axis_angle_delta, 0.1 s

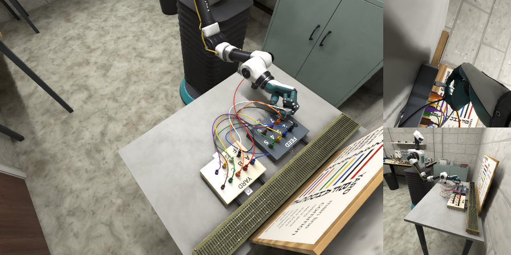R 734 -315 74, 76 -59 -27, 64 76 14, 0, tips 16 38 106, 19 52 108, 7 45 63, -11 43 56, -22 42 51. Base. Camera 829 -791 694, -40 26 -88, 62 78 -5

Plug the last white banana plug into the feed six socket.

position: 0.0 -0.1 -1.4; rotation: 0.20 0.98 0.05 0.5; thumb: 0.4 1.3 -0.7; index: 0.3 -1.2 -0.8; middle: 0.0 0.0 0.0; ring: 0.0 0.0 0.0; little: 0.0 0.0 0.0
base: 0.0 0.0 0.0
